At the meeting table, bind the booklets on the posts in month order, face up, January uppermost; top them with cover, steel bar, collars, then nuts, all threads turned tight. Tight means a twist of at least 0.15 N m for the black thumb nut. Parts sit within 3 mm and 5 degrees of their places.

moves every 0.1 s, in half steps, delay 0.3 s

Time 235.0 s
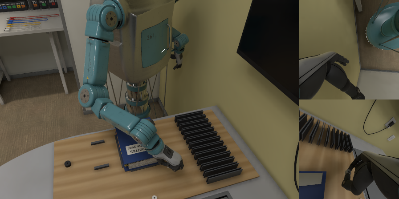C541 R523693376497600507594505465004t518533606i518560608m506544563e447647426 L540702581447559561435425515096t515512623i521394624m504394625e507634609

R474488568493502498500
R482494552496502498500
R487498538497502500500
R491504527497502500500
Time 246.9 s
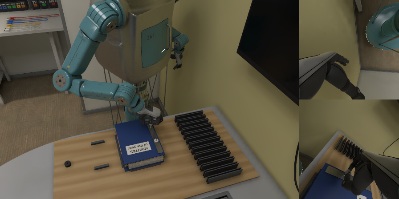C541 R507688424500600500600500502005t518532606i518560608m507544563e418645449 L540702581447559561435425515096t515512623i521394624m504394625e507634609

R501508502
R500510500
R500510500
R500512500
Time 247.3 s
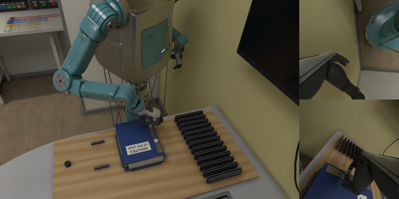C541 R507689424500600500600500502005t518532606i518560608m507544563e418645449 L540702581447559561435425515096t515512623i521394624m504394625e507634609

R500512500
R500510500
R500512500
R500512500
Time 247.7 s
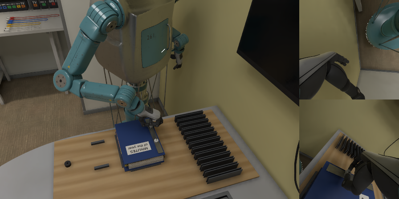C541 R507691424500600500600500502005t518532606i518560608m507544563e418646449 L540702581447559561435425515096t515512623i521394624m504394625e507634609

R500510500
hold
hold
hold
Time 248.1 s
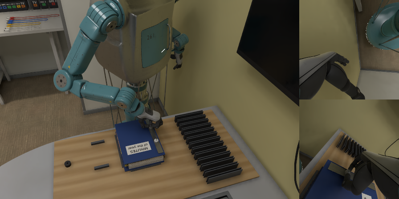C541 R507694424500600500600500502005t518532606i518560608m507544563e418646450 L540702581447559561435425515096t515512623i521394624m504394625e507634609

hold
Rt500502499i501496498
Rt500501500i500499500
Rt500499500i500501500
Rt500498500i500502500
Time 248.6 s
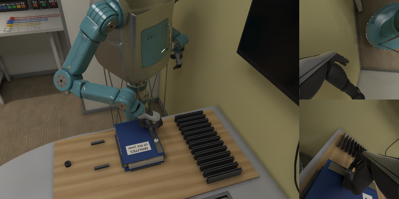C541 R507694424500600500600500502005t518532606i518560608m507544563e418646450 L540702581447559561435425515096t515512623i521394624m504394625e507634609

Rt500497501i500503500
Rt500496501i500503500
Rt499493500i499507500m500499504
Rt499493499m500500506
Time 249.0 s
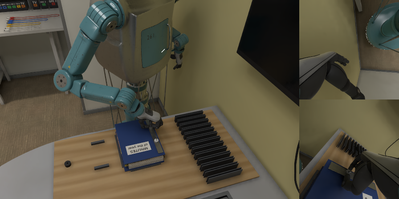C541 R507694424500600500600500502006t518531606i518561608m507544563e418646450 L540702581447559561435425515096t515512623i521394624m504394625e507634609

Rt499497499m500500506
Rm500500506
R500492500t500501500m500500505
R500478500m500500504e501502502
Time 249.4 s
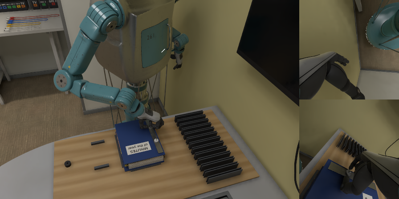C541 R507694424500600500600500502016t517525607i517568608m507544566e418646450 L540702581447559561435425515096t515512623i521394624m504394625e507634609

R500466500
R500460500
R500464500
R500474500
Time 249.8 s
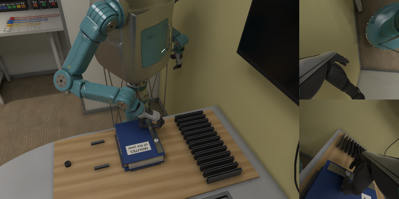C541 R507693424500600500600500502017t517524606i517569608m507544572e418646450 L540702581447559561435425515096t515512623i521394624m504394625e507634609

R500484500
hold
hold
hold
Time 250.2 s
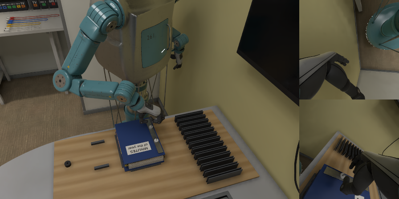C541 R507685424500600500600500502017t517525606i517569608m507544574e418645448 L540702581447559561435425515096t515512623i521394624m504394625e507634609

Rt500500501i500501501m500500501
Rt501494509i500509510m499501512
Rt502481517i501522517m498514535
Rt499470515i504531513m499544547
Rt498471507i506523505m501557536
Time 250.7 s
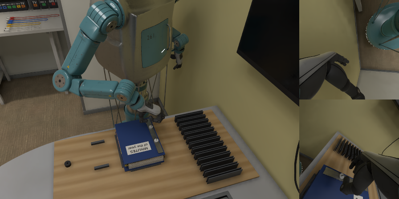C541 R507684424500600500600500502017t517524607i517570609m506544575e418645448 L540702581447559561435425515096t515512623i521394624m504394625e507634609

Rt498482501i506510501m502546516
Rt498493500i503505500m501525502
Rt499497499
Ri500502499m500504499
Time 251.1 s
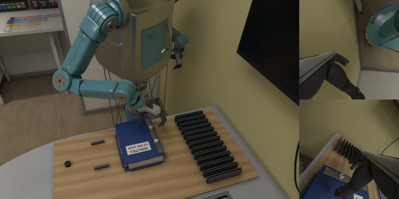C541 R507684424500600500600500502079t517496624i520600625m505581623e418645448 L540702581447559561435425515096t515512623i521394624m504394625e507634609

hold
hold
hold
R507488479503502500500t500510502i501499500m500496500
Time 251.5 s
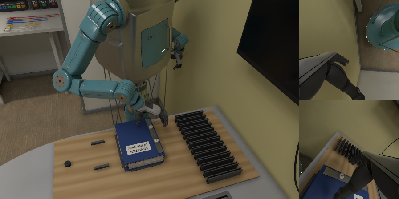C541 R507684424500600500600500502096t515488623i523603625m506606625e418645448 L540702581447559561435425515096t515512623i521394624m504394625e507634609

R513478452506506498500t500515502i501493500m500490500
R512476417509510495500t500517501i501492499m500487500
R504482394509514495500t500512500i500494499m500487500
R488490380509516495500t499511500i500493499m500488500e521490451
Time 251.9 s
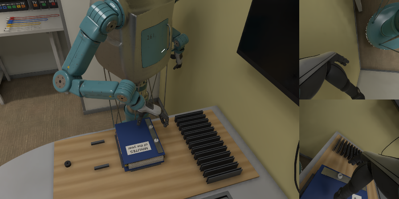C541 R508683423500600501600500501096t516490623i523601626m506605625e418645446 L540702581447559561435425515096t515512623i521394624m504394625e507634609

R473500380509516495500t499513500i500489500m500488500e515488461
R459512385508516497500t500515500i500489500m500488500e510486467
R450520389506516498500i500488500m500488500
R444526394504516499500t500502500i500488500m500489500
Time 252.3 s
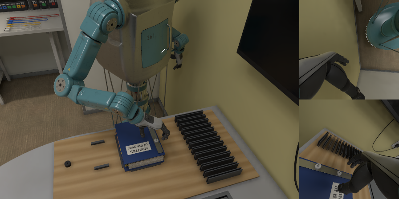C541 R508679399504600508599497491064t515510625i524589625m506588625e423643436 L540702581447559561435425515096t515512623i521394624m504394625e507634609

R439530398501516502500t500502500i500495500m500495500
R437534402498516504500t500498500i500498500m500499500
R435534403496518505500t500504499i500499499m500499499
R435534406494518505500t500501500i500497500m500498500
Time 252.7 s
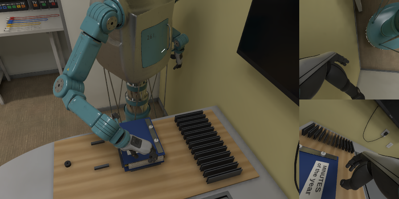C541 R499683379507599513598496480039t515521625i524576626m506574625e425640429 L540702581447559561435425515096t515512623i521394624m504394625e507634609

R436532411492518506500t500503500i500498500m500499500
R438530416491518507500t500506499i500496500m500497500
R445526426489518509500t500501500i500499500m501500500
R454522440491514507500t500498500
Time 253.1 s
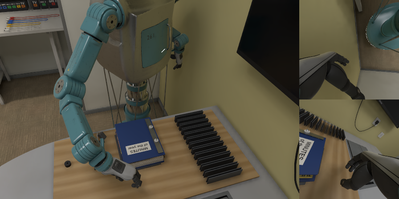C541 R485690358506599510595497469034t515523624i524572625m506572625e428637422 L540702581447559561435425515096t515512623i521394624m504394625e507634609

R462516454492512506500
R473516468494508505500
R483516481494506505500
R493512491m499500500
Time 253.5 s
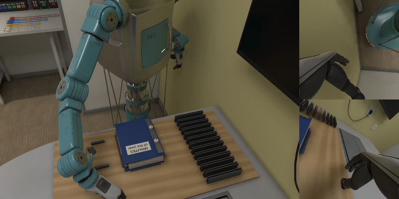C541 R473696341502600503590499457032t515524624i524570625m507571625e433634416 L540702581447559561435425515096t515512623i521394624m504394625e507634609

R498506497
hold
hold
hold
